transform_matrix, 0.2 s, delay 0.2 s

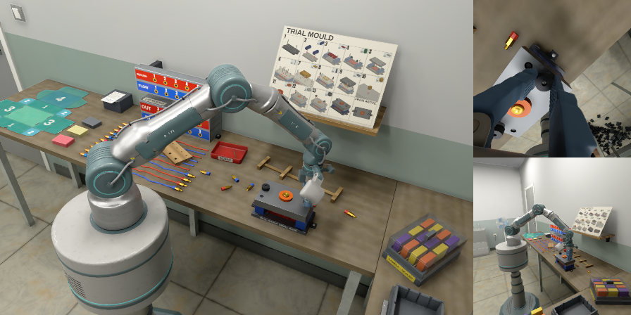R 558 -375 117, -7 -6 -100, -76 -64 9, 27. Camera -377 -811 1059, 62 51 -60, 65 -76 2
matrix: 0.644 -0.762 -0.068 0.558 -0.765 -0.641 -0.063 -0.375 0.005 0.093 -0.996 0.117; gripper: 0.027

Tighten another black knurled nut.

matrix: 0.469 -0.880 -0.079 0.557 -0.883 -0.467 -0.042 -0.373 0.000 0.090 -0.996 0.117; gripper: 0.018
